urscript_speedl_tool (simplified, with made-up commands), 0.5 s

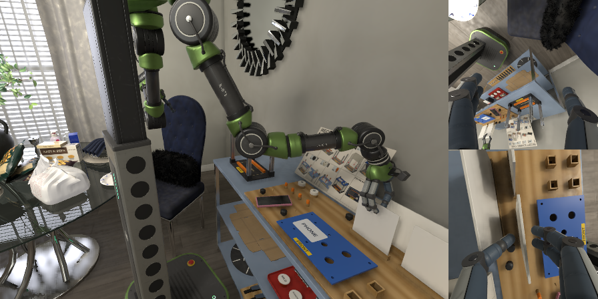R 483 420 594, -5 96 -28, -95 -13 -29, 26, tips 0 -22 146, 12 21 146, -12 21 146. L -391 259 1438, 30 94 -15, 45 0 89, 126, tips 0 75 145, 12 -74 147, -12 -74 147. Base. Camera 582, -1 34 94, 100 2 0

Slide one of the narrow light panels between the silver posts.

right: speedl(in_tool([0.000, 0.000, 0.000, 0.00, 0.00, 0.00]), a=5)
right: rq_move(233)
right: set_thumb([0.000, 0.019, 0.002])
right: set_index([0.000, -0.015, 0.000])
right: set_middle([0.000, -0.014, 0.000])
left: speedl(in_tool([0.000, 0.000, 0.000, 0.00, 0.00, 0.00]), a=5)
left: rq_move(0)
left: set_thumb([0.000, 0.000, 0.000])
left: set_index([0.000, 0.000, 0.000])
left: set_middle([0.000, 0.000, 0.000])
set_base([0.000, 0.000, 0.000])
